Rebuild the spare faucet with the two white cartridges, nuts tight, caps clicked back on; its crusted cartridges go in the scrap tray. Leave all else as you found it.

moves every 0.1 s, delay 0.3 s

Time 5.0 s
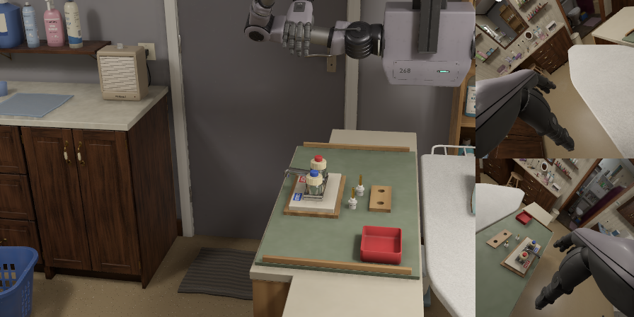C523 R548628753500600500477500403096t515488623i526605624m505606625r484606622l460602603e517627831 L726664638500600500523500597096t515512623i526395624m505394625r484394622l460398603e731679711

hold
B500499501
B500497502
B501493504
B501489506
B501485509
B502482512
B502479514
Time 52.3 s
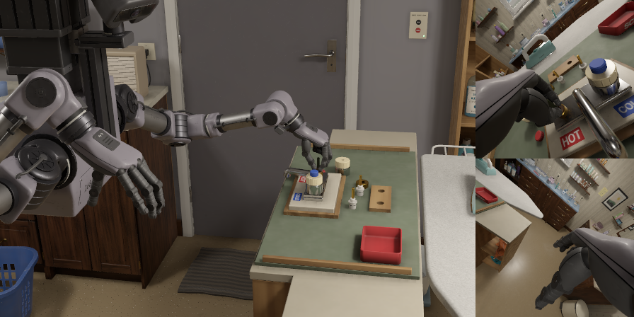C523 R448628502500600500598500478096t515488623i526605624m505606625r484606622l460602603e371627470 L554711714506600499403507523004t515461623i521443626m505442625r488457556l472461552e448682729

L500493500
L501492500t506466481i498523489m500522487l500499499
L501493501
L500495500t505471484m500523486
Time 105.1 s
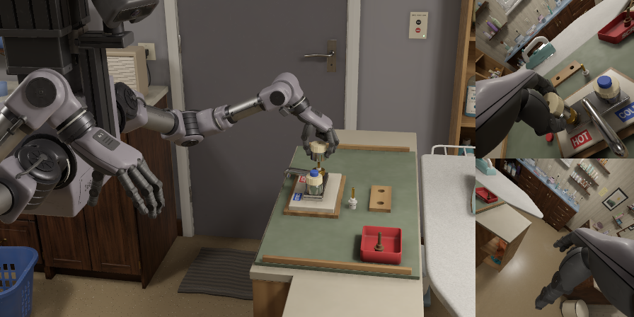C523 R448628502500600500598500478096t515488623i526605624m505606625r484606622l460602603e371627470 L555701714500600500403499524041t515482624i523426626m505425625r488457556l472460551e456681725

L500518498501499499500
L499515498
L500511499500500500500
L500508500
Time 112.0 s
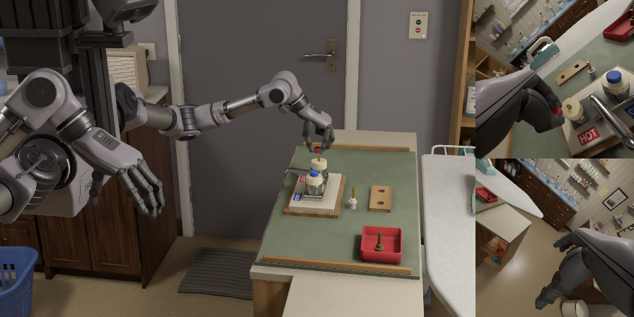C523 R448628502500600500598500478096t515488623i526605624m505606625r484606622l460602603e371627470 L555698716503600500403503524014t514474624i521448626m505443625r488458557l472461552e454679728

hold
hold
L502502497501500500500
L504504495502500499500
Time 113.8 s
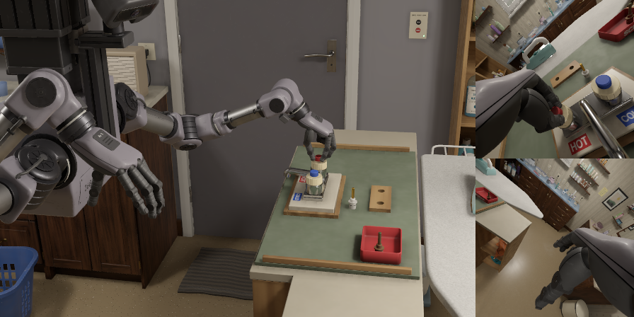C523 R448628502500600500598500478096t515488623i526605624m505606625r484606622l460602603e371627470 L556702713503600502403503524016t514475625i521447626m505443626r488458556l472461552e455683724

Lt500501500i500499500m500499500
L500497500t500504500i501495500m500495500
L501494500t501506500i501488499m500490499r500501504l500501504
L505489500t501507500i502483500m500488500r500502506
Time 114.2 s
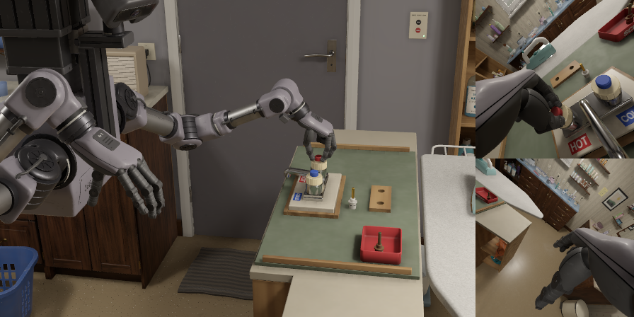C523 R448628502500600500598500478096t515488623i526605624m505606625r484606622l460602603e371627470 L556702713503600502403503524019t514477624i521446626m505441626r488458556l472461552e455683724

L510486500500500501500t501508500i502483500m500488500r500502506l500501505
L515492501499500502500t500505500m500492500r500501505l500501504
L517501501499500503500t500501500l500501503
L511509500499500502500r500500502
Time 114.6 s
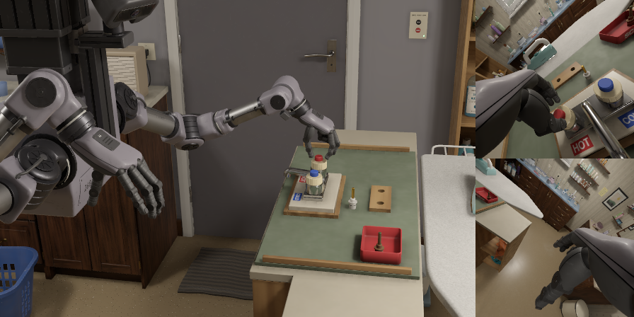C523 R448628502500600500598500478096t515488623i526605624m505606625r484606622l460602603e371627470 L558698713503600502403502524042t515485624i523429626m505428625r489460562l473462556e459683722

L504512499t500497500l500500501
L499515500r500500501
L499518499t499495500
L498521499t499493500
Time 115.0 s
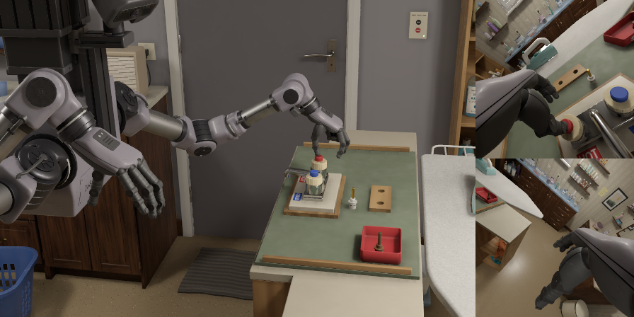C523 R448628502500600500598500478096t515488623i526605624m505606625r484606622l460602603e371627470 L563699713500600500403500524049t516488624i523424625m505424625r489460565l473463559e466685715

L497523499t498491500
L497523499t498490500
Lt498489500
Lt497488500
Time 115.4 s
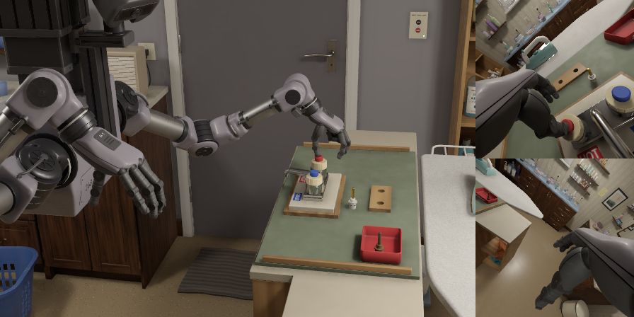C523 R449628503500600500598500478096t515488623i526605624m505606625r484606622l460602603e371627470 L563700713498600501403498524051t516490624i523424625m505424625r489460566l473462559e467685714

Lt497487500
Lt497486500
Lt497485500
Lt497485500
Lt497484500
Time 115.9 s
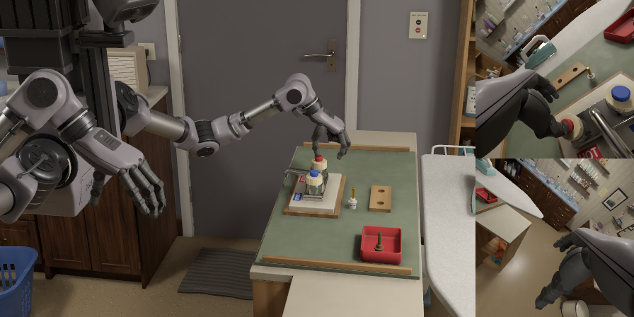C523 R448628503500600500598500478096t515488623i526605624m505606625r484606622l460602603e371627470 L563700713497600501403497524050t516489624i523424625m505424625r489460566l473462559e468685713

L497521499t498491500i500502500m500502500
L497511499t499492500
L497499498t499493500
L495487491t500497500i500501500
L492477483t501493499i500504499m500504499r500500499l500500499
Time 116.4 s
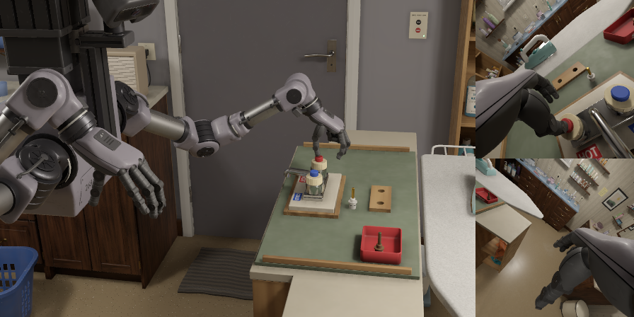C523 R448628503500600500598500478096t515488623i526605624m505606625r484606622l460602603e371627470 L563699713496600501403496523046t515486624i523425625m505425625r489460566l473462559e468685713

L486481471500500497500t500499500i500500499m500500501r500499500l500500501
L481493461i500499500m500499500l500500501
L479501458499500498500r500500501
L481501462
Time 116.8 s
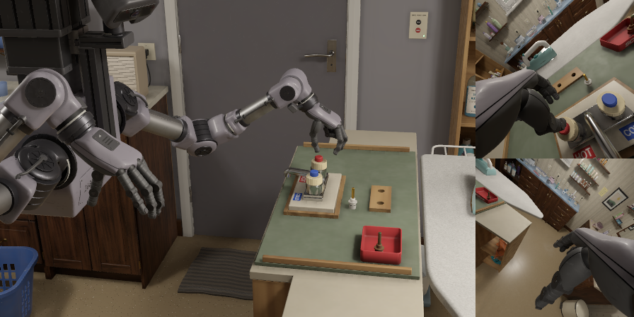C523 R448628502500600500598500478096t515488623i526605624m505606625r484606622l460602603e371627470 L559693706500600501403500524037t515479624i523428625m505427625r489460565l473462559e465685715

L485503471499500499500l500500499
L490506480
L495505490
hold
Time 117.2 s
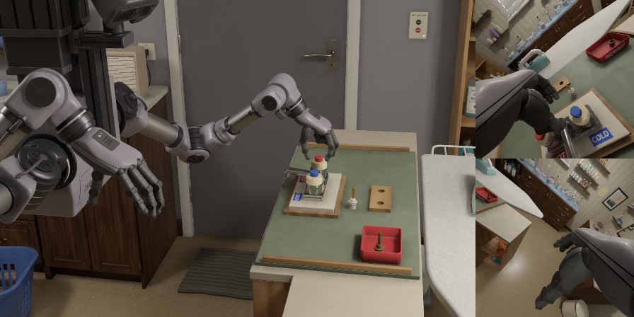C523 R448628502500600500598500478096t515488623i526605624m505606625r484606622l460602603e371627470 L551693690503600500403502523040t515481625i523426625m505426625r489460566l473462560e461691713

hold
hold
L500501500
hold
hold
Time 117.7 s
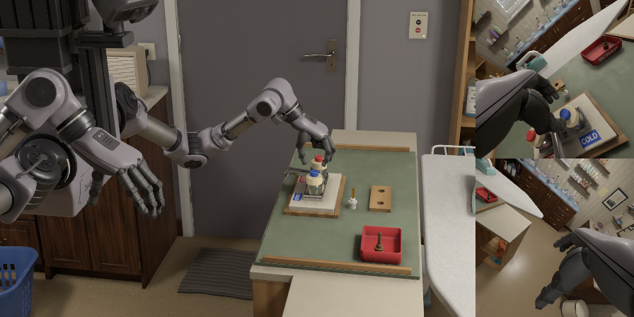C523 R448628502500600500598500478096t515488623i526605624m505606625r484606622l460602603e371627470 L549695688502600500403502523040t515481625i523426625m505426625r489460566l473462559e460693712

hold
L499509500t500496500i500503500m500503500
L498518500t500494500i500504500m500504500
L498521500i500504500m500504500
L500516500t500495500i500504500m500504500
L500509500t500495500i500504500m500504500
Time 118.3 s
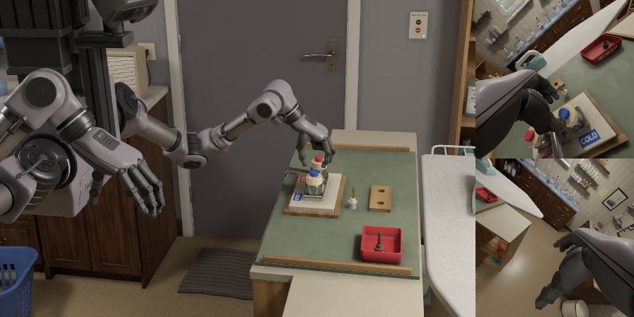C523 R448628502500600500598500478096t515488623i526605624m505606625r484606622l460602603e371627470 L549698688502600500403502524034t515478625i523428625m505428625r489460566l473462559e458694712

Lt500495500i500504500m500504500
Lt500495500i500504500m500504500
Lt500495500i500504500m500504500
Lt500500499i500504500m500504500
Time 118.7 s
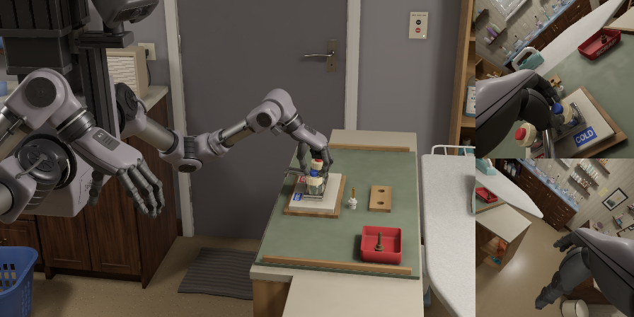C523 R448628502500600500598500478096t515488623i526605624m505606625r484606622l460602603e371627470 L548702688502600500403502524023t515472625i522433625m505433625r489460566l473462559e456696712

Lt500501499i500505500m500502500
Lt502477492i499510497m500509496r500500498l500500499
Lt506456479i498519492m500518491r500500497l500500498
Lt507453474i498522490m500521489r500500497l500500497
Lt506458477i498520491m500520490r500500497
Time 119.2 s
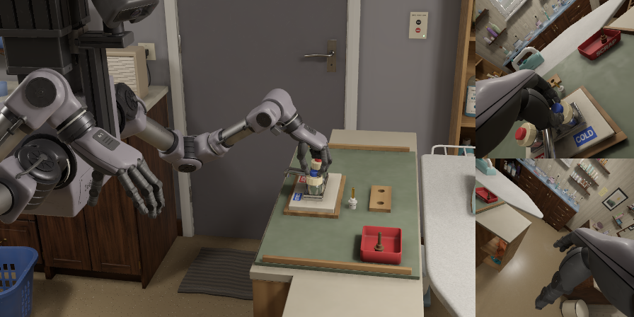C523 R448628502500600500598500478096t515488623i526605624m505606625r484606622l460602603e371627470 L549702688502600500403502524019t515471624i522437626m505437625r489460566l473462559e456696712

Lt506455473i498523489m500522488r500500497l500500498
Lt507451468i498526487m500525486r500500497l500500498
Lt508450465i498527486m500526484r500500497l500500498
Lr500499497l500499498
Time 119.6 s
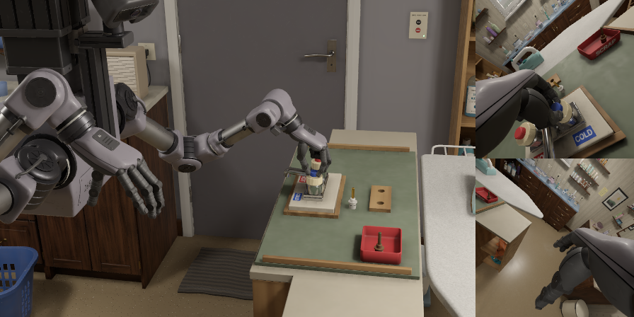C523 R448628502500600500598500478096t515488623i526605624m505606625r484606622l460602603e371627470 L548703688502600500403502523014t515466624i522438625m505437625r489460562l473462556e456696712

L501498501i498526487r500499497l500499498
L502497502i498525488m500527484l500499498
L502496502
L502496502t512450465r500499499l500499499
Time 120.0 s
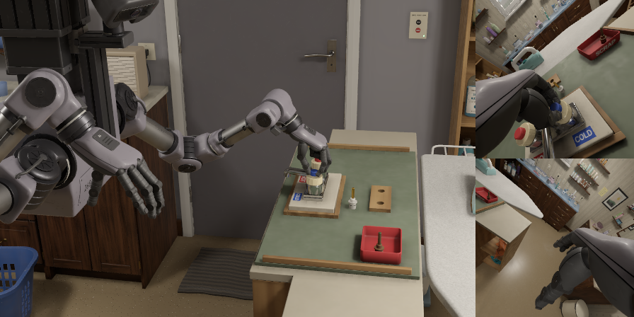C523 R448628502500600500598500478096t515488623i526605624m505606625r484606622l460602603e371627470 L548703688502600499403502524013t512466623i522440624m505437625r488459558l473462554e456696712

L502495502
hold
hold
L501497501
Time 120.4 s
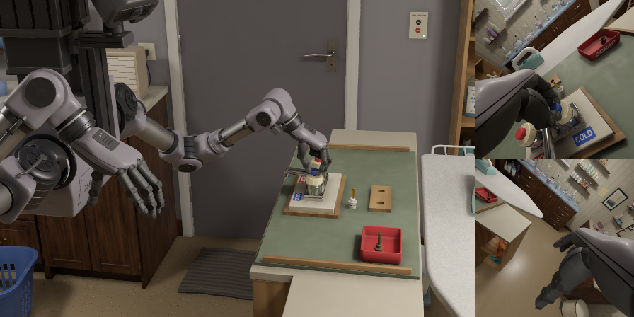C523 R448628502500600500598500478096t515488623i526605624m505606625r484606622l460602603e371627470 L548702688502600499403502524013t512466623i522439624m505437625r488458556l472461552e456696712

hold
Lt513450465r500499499l500499499
L501498501t513453469i498524489m500527484
L500492500t512459476i498520491m500524487r500499499l500499499
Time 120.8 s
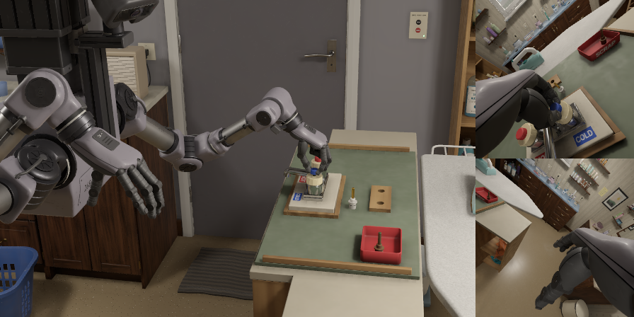C523 R448628502500600500598500478096t515488623i526605624m505606625r484606622l460602603e371627470 L548701688502600499403502524013t512466623i522439624m505436625r488458556l472460552e457695712

L499485497t510463480i499518492m500521489
L497484485m500520490
L493489470
L490497458500500499500t504461479i498522491m500520490
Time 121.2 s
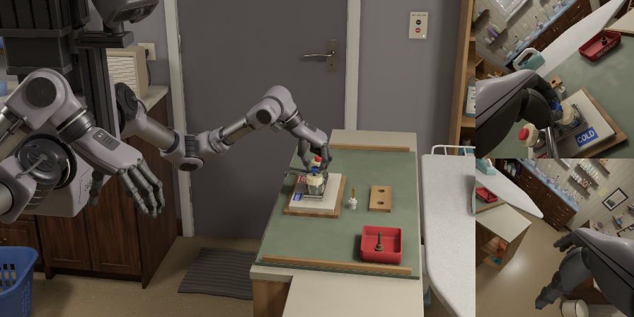C523 R448628502500600500598500478096t515488623i526605624m505606625r484606622l460602603e371627470 L549698688502600500403502523013t516466624i522438625m505437624r488457555l472459551e458694712

L489505454t503461479
L490520460500499500500t504457474i498525489m500522488r500500501
L492534468t505453469i498528487m500525486
L494545479
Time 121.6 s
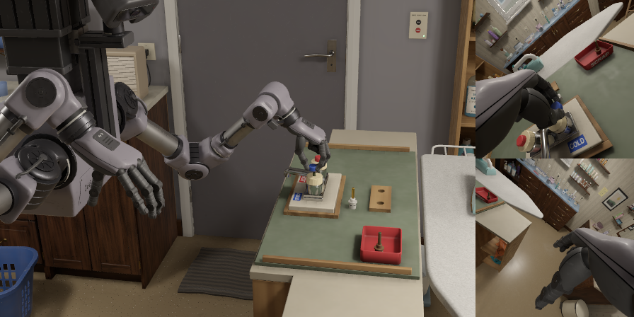C523 R448628502500600500598500478096t515488623i526605624m505606625r484606622l460602603e371627470 L545695675504600500403504523013t519465623i522437625m505438624r488457555l472459550e462704695

L497548487t504459476i498524490m500521489r500500499
L499545494t503464481i498520491m500519490
L499538498i498520492
L499529499
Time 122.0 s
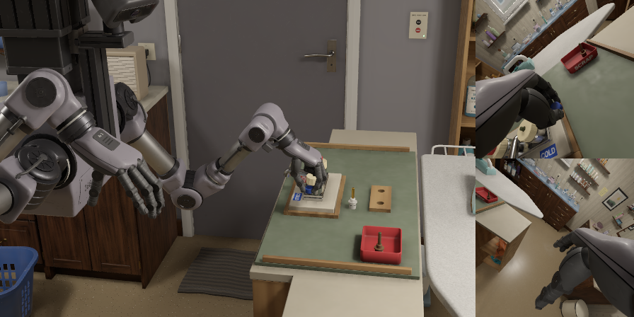C523 R448628502500600500598500478096t515488623i526605624m505606625r484606622l460602603e371627470 L542710663503600500403503523013t517465623i522438625m505438624r488457556l472459550e454714679

L500519500t503463481r500500501
L501510500
hold
hold
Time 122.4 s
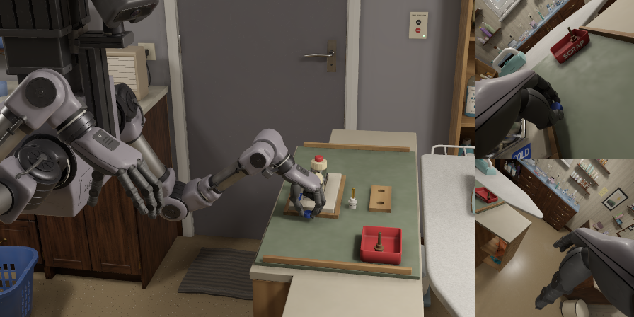C523 R448628502500600500598500478096t515488623i526605624m505606625r484606622l460602603e371627470 L541724662503600500403503523013t517466624i522438625m505437624r488457555l472459550e447718677

hold
hold
Lt502480493i499510497m500510496
Lt501500500i500500501m500501500
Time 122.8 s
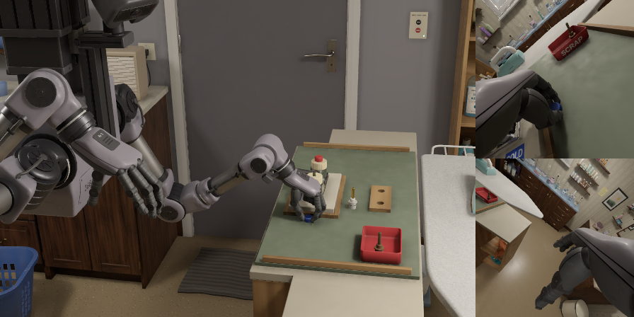C523 R448628502500600500598500478096t515488623i526605624m505606625r484606622l460602603e371627470 L541726662503600500403503523013t515466624i522438625m505437624r488457556l472459550e446718677

Lt501500500i500499500m500499500
Lt500500499
Lt500500499i500500499m500500499
L500499500i500499500m500499500
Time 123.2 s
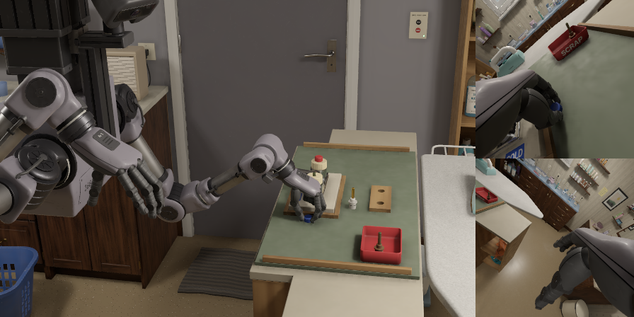C523 R448628502500600500598500478096t515488623i526605624m505606625r484606622l460602603e371627470 L541726662503600500403503523017t515468624i522437626m505436625r488457556l472459550e446718677

L500496500t500504500i500495500m500495500
L500491500t500510500i501490500m500490500r500502504l500502504
L500479501t500513500i501488500m500488500r500501505l501503505
L501466503t500512501i501488501m500489501r500501505l500501504
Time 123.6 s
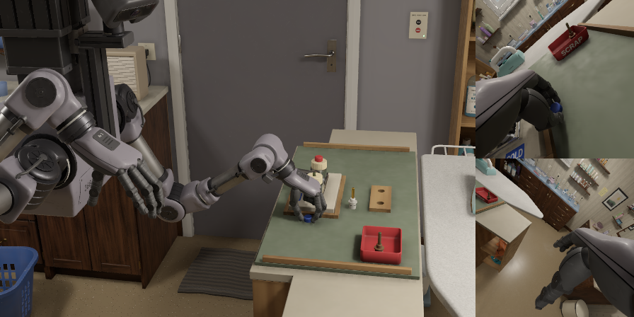C523 R448628502500600500598500478096t515488623i526605624m505606625r484606622l460602603e371627470 L541725662503600500403503523020t515470624i522436625m505434625r488457556l472459550e447718677

L502455507t500510501i501489501m500490501r500501505l500501505
L503453512t500510500i501490500m500490500r500501504
L506457524500500501500m500494500r500501504l500501503
L509468535500500502500i500498500m500498500
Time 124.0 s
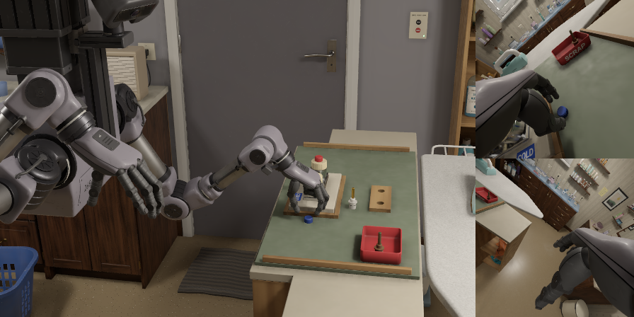C523 R448628502500600500598500478096t515488623i526605624m505606625r484606622l460602603e371627470 L542715663504600500403504523048t515483624i523421626m505420625r488458561l473461555e453714680

L510482543500500502500i500501500m500501500l500500501
L510493544500500502500
L508499537m500501500
L507500528
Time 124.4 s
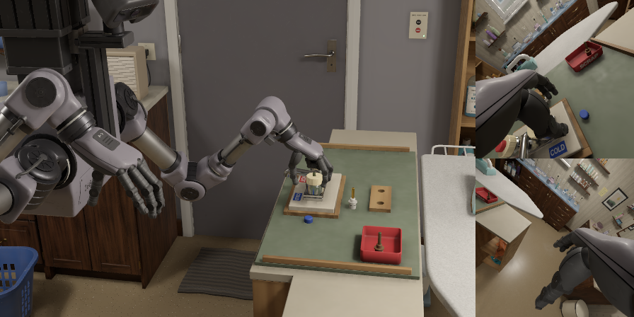C523 R448628502500600500598500478096t515488623i526605624m505606625r484606622l460602603e371627470 L545699674502600500403502523063t515491624i524414626m505413625r489460566l473462559e461703698

L504500515
L501500505500500500500
hold
hold
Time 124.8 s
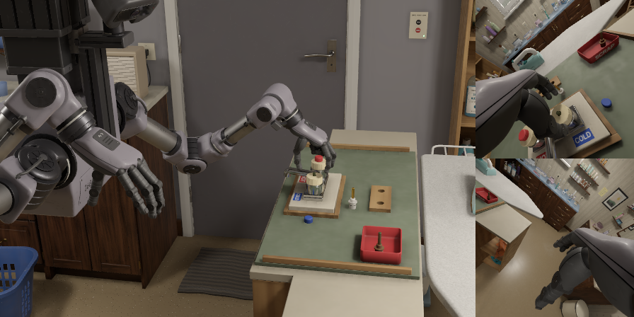C523 R448628502500600500598500478096t515488623i526605624m505606625r484606622l460602603e371627470 L548698688500600500403500523062t515492624i524415625m505414625r489460566l473462560e459695711

hold
L500511499t500495500i500503500m500503500
L500522500t500494500i500505500m500505500
L500529500m500505500
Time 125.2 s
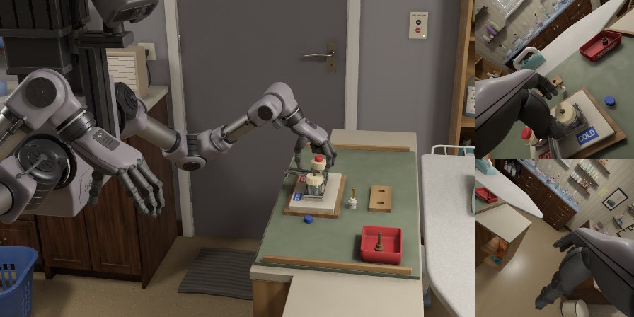C523 R448628502500600500598500478096t515488623i526605624m505606625r484606622l460602603e371627470 L549698688500600500403500523062t515492624i524415625m505414625r489460566l473462560e459695712

L500528500t500496500i500505500m500505500
L500523499t500496500i500505500m500505500
L500517500t500496500i500505500m500505500
L500508500t500496500i500505500m500505500
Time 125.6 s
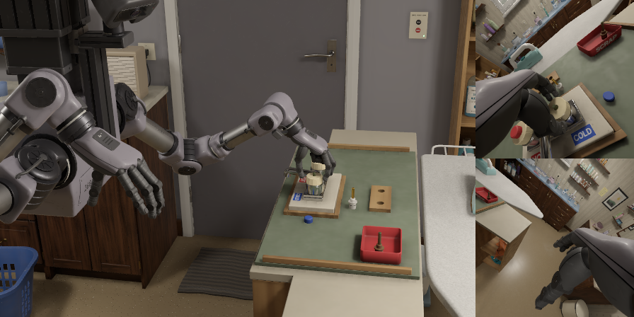C523 R448628502500600500598500478096t515488623i526605624m505606625r484606622l460602603e371627470 L549708688500600500403500523051t515486624i523420625m505420625r489460566l473462560e455699710

L500503500t500501500i500502500m500501500
Lt501493499i500503499m500503499r500500499l500500499
Lt502484498i499507499m500506498r500500497l500500497
Lt502477496i499510498m500510497
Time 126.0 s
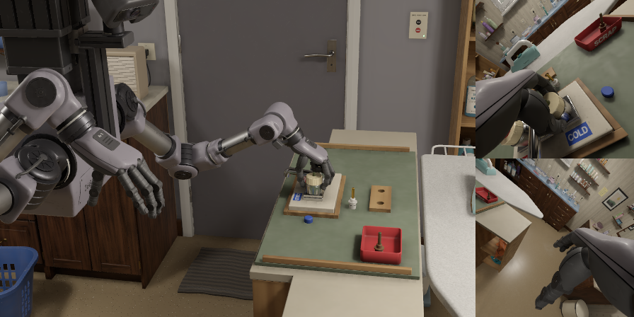C523 R448628502500600500598500478096t515488623i526605624m505606625r484606622l460602603e371627470 L549713688500600500403500523045t515484624i523424626m505424626r489460566l473462560e453700709

L500498500t502479496r500500497l500500498
L500490500t502478495i499512498m500511497r500500497l500500498
L500480500l500500498
L501467500r500500497l500500498
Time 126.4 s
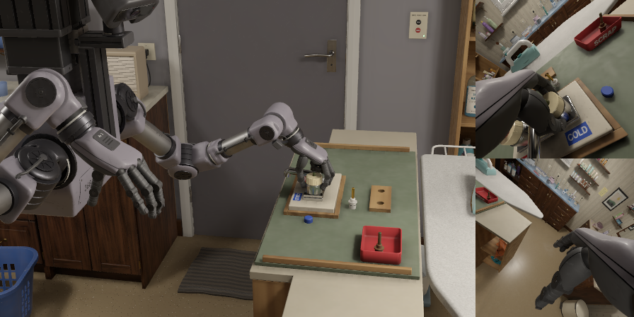C523 R448628502500600500598500478096t515488623i526605624m505606625r484606622l460602603e371627470 L549713688500600500403500523042t515482624i523425625m505425625r489460563l473462557e453700709

L501459499
L503452494r500499497l500499498
L505455485
L510470469
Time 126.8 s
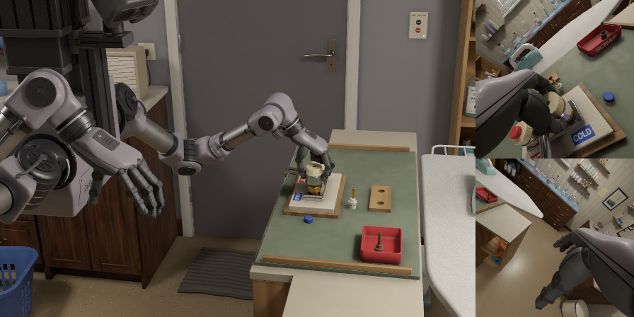C523 R448628502500600500598500478096t515488623i526605624m505606625r484606622l460602603e371627470 L549701688501600500403500523042t515482624i523425625m505425625r489460559l473462554e458696711

L514489456t501479495r500499498l500499498
L515503449
L515512450
L512526459
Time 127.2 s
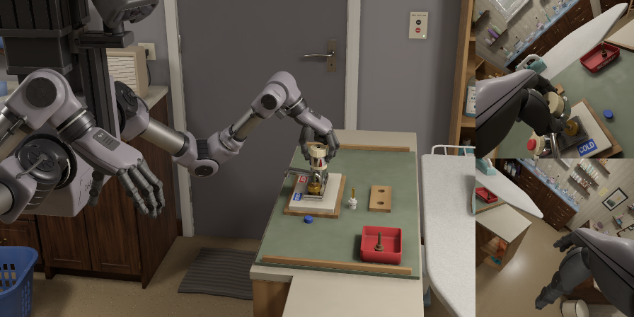C523 R448628502500600500598500478096t515488623i526605624m505606625r484606622l460602603e371627470 L552688677500600500403501523042t515482624i523425625m505425625r488458557l473461552e472697693

L510539468
L506549480
L503551489500500500500
L501548495
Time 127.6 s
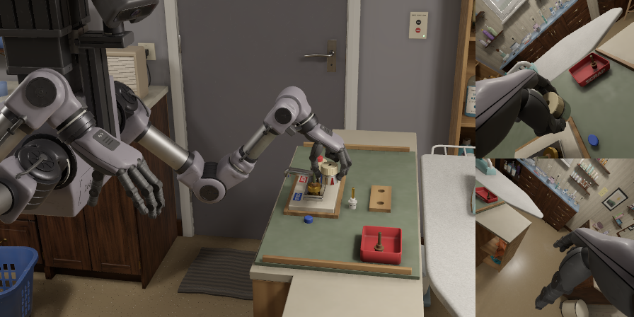C523 R448628502500600500598500478096t515488623i526605624m505606625r484606622l460602603e371627470 L557698659500600500403500523042t514482624i523425625m505425625r488458556l472461551e473703668

L501542499
L500532500
L500521500
L500511500t503478495r500499500l500499500
